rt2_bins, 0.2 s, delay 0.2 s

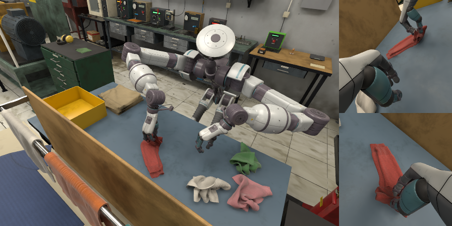R 739 -40 57, -28 -2 -96, 96 8 -28, 1, tips 22 49 152, 31 70 154, 6 70 153. L 659 257 106, -1 0 -100, -82 57 0, 20, tips 21 -38 153, 30 -78 154, 6 -79 154. Base. Camera 1312 461 825, -65 -45 -61, -60 80 5

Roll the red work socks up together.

0 136 130 131 126 147 138 255 128 128 128 128 128 128 128 128 128 128 128 128 128 128 128 211 128 128 128 128 128 128 128 128 128 128 128 128
